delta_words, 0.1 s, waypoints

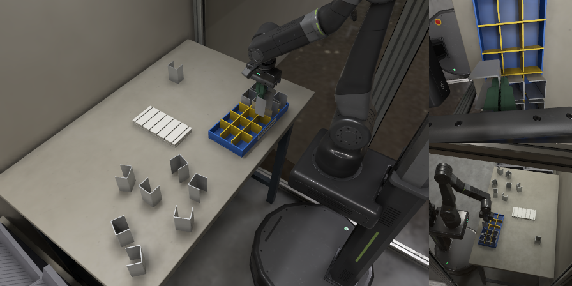R 160 805 925, 0 100 0, -78 0 63, 2. Base. Camera 960, 0 75 66, 100 0 0

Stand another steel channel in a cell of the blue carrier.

R down 20 cw 1 close 2 B500500500
